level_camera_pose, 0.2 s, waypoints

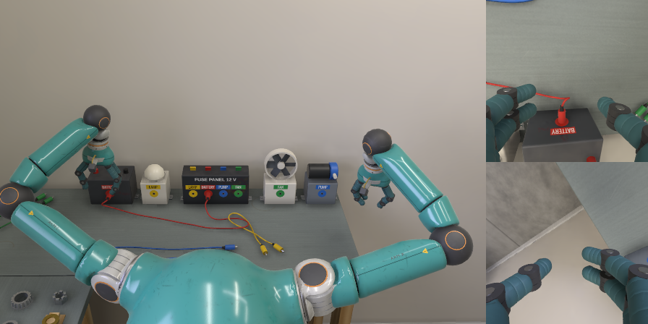R 385 768 1103, 15 95 26, -86 0 52, 32, tips 0 -25 145, 12 24 147, -12 24 146. L -424 767 1164, -13 99 5, -99 -13 1, 66, tips 0 42 146, 12 -41 146, -12 -41 147. Base. Camera 905, 1 50 86, 100 -1 0
R596692526515595526414500552032t500500500i500500500m500500500 L394692541487599505401487501066t500500500i500500500m500500500 B500500500

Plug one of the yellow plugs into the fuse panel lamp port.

Rt500499500i500501500 L394690539492599506400491502066
